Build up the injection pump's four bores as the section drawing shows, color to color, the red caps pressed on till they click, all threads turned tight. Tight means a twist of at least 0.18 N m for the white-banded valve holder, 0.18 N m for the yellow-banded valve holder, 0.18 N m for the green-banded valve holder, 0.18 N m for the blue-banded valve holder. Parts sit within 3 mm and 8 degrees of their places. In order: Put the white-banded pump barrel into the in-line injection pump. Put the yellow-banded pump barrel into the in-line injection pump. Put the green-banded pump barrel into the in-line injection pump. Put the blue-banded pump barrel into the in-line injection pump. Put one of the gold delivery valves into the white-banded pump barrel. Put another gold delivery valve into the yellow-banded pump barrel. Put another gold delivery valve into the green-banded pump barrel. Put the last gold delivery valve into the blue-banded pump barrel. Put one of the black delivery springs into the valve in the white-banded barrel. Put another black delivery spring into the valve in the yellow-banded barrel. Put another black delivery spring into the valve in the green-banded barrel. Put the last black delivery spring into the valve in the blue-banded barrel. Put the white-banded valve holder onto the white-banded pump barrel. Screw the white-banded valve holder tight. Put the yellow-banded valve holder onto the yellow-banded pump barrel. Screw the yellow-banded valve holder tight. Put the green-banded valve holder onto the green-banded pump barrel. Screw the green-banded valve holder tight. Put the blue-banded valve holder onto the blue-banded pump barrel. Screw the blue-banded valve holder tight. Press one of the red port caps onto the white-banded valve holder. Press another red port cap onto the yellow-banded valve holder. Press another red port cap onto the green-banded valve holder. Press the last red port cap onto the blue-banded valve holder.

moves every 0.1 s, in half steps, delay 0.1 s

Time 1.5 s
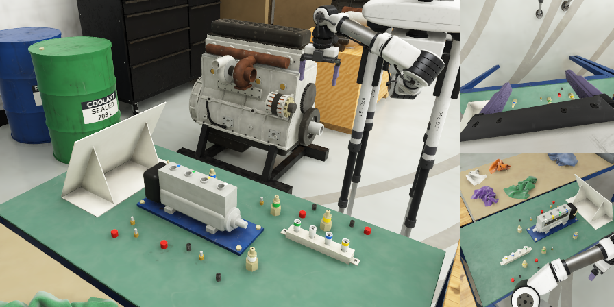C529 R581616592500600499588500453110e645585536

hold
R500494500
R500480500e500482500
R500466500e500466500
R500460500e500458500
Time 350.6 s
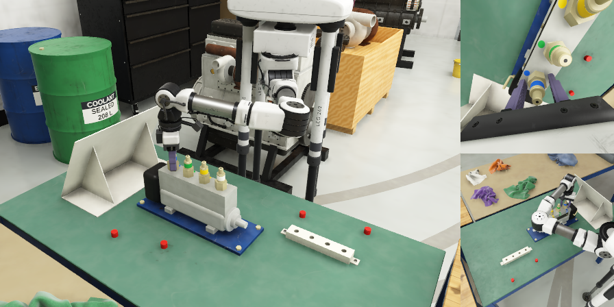C529 R457659515500600500511500401044e545613503

R500500500500492500500
R500500500500458500500
R500500500500420500500
R500500500500402500500
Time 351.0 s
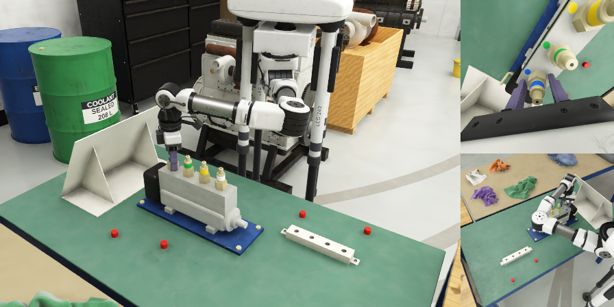C529 R457659515500600500541500409044e545612503

R500500500500400500500
R500500500500400500500
R502500501503398499500
R502500501503398499500e504498500
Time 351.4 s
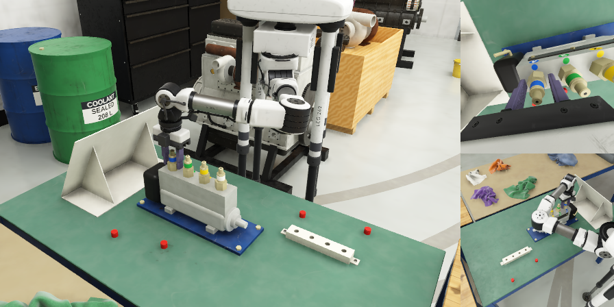C529 R457659515500600500593500463044e545610503

R500500500500400500500
R498500499498400499500
R500500500500400500500
R500500500500400500500
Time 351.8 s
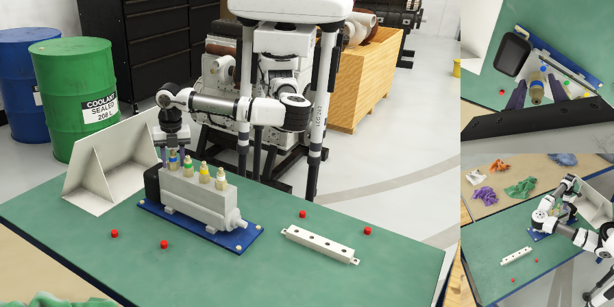C529 R457660515500600500593500537044e545609504

R500500500501398498500
R500500500501398498500e500498500
R500500500500400500500
R500500500500400500500
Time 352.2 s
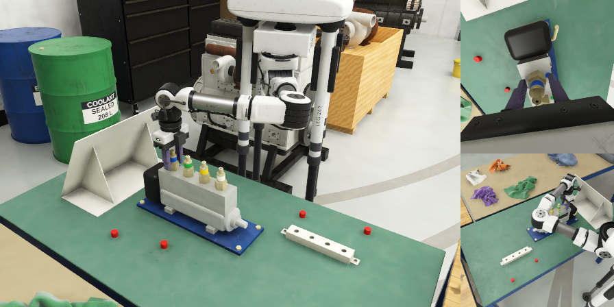C529 R457660515500600500542500591044e545607504

R500500500500400500500
R500500500500398500500
R500500500500398500500
R500500500500400500500
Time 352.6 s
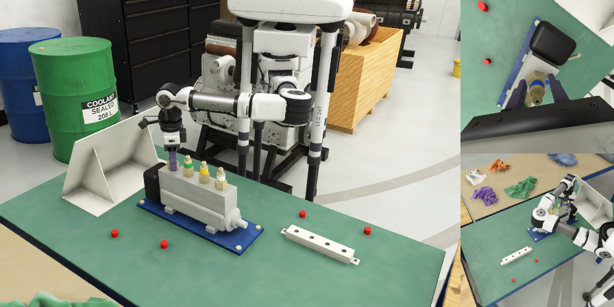C529 R457660515500600500467500594044e546604504

R500500500500400500500
R500500500501400498500
R500500500501406498500
R500500500500442500500
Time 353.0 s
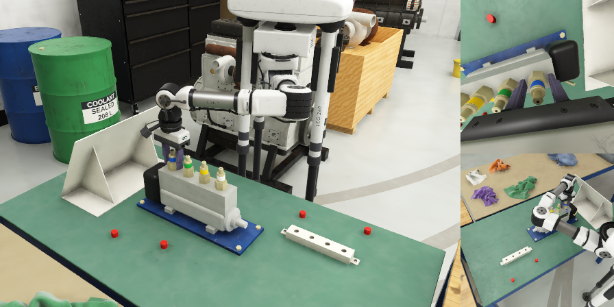C529 R457660515500600500412500548044e546600505

R500500500500480500500
hold
R500500500500500500460
R500500500500500500460
R500500500500500500460
hold
